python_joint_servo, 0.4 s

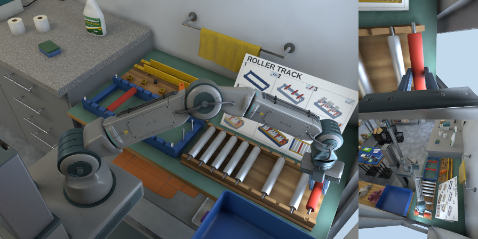R joints 42 62 -32 53 25 60 -67, 456 -607 77, 1 -21 -98, 2 -98 21, 27. Torso joints 475. Base. Camera -247 -539 912, 59 39 -70, 56 -83 1
arm.servo_j([0.726, 1.088, -0.563, 0.919, 0.437, 1.052, -1.175])
arm.gripper.move(0.027)
torso.move(0.475)
base.move(0.000, 0.000, 0.000)

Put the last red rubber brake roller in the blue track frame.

arm.servo_j([0.572, 0.872, -0.619, 1.196, 0.429, 1.060, -1.177])
arm.gripper.move(0.000)
